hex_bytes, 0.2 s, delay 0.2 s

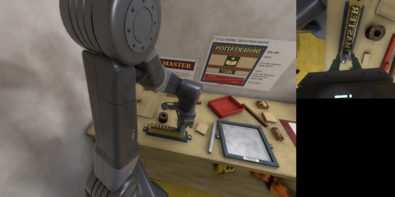R 152 535 367, 0 100 -1, -6 1 100, 33. Camera 604, 0 68 73, 100 0 0

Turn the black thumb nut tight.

8047F780280A8067C7D63
